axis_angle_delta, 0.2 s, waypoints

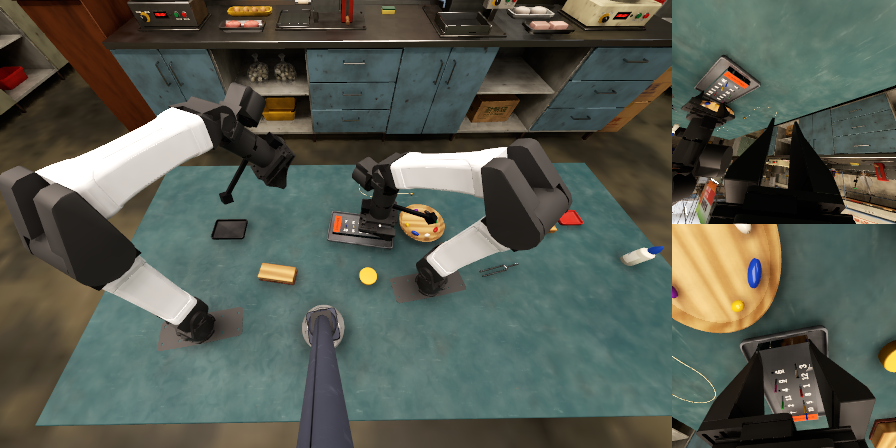R 234 -239 844, 1 2 -100, -94 34 -1, 60. L 355 55 985, 22 -52 -82, 93 37 0, 24. Camera -92 -13 1451, 53 -10 -84, -19 -98 0

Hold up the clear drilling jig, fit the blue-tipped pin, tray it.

right position: 0.2 0.4 -0.6; rotation: 0.47 -0.88 -0.04 0.8; gripper: 5.0
left position: 0.0 0.0 0.0; rotation: -0.58 -0.81 -0.06 0.1
